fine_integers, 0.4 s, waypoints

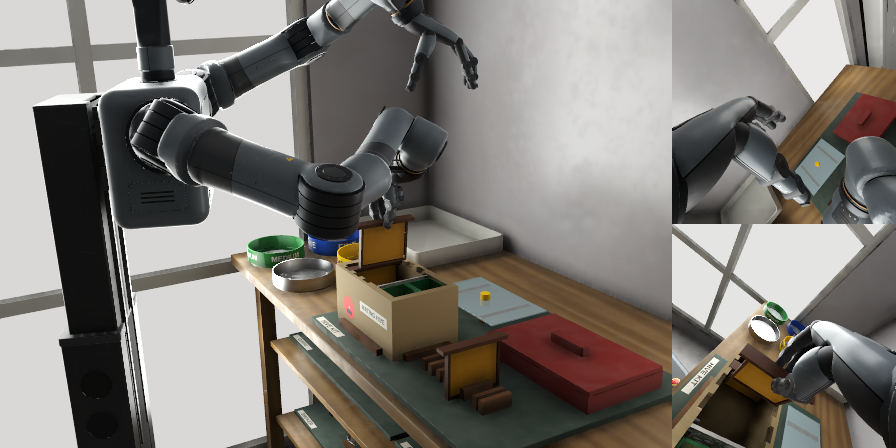R 467 23 249, -5 14 -99, -31 94 15, 15, tips 17 29 123, 25 61 125, 6 60 124, -13 42 57. L 580 -10 519, 0 0 -100, -100 0 0, 96, tips 17 13 122, 29 -106 123, 6 -107 125, -18 -107 121. Base. Camera 217 -1350 659, 11 95 -29, 99 -12 -4
46723,2299,24936,4982,-30674,-2353,1470,1684,2936,12339,2473,6065,12469,560,6046,12421,-1347,4185,5652,58022,-962,51947,22214,-22210,-5,9600,1684,1265,12195,2906,-10598,12349,560,-10690,12459,-1799,-10703,12099,0,0,0

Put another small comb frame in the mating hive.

46630,2398,19744,5272,-30718,-2005,17,1872,4618,11848,2379,5122,12164,560,5278,12125,-1329,4150,5721,58043,-950,51928,22220,-22212,-3,9600,1684,1263,12196,2906,-10597,12349,560,-10689,12459,-1799,-10703,12099,-11,0,1
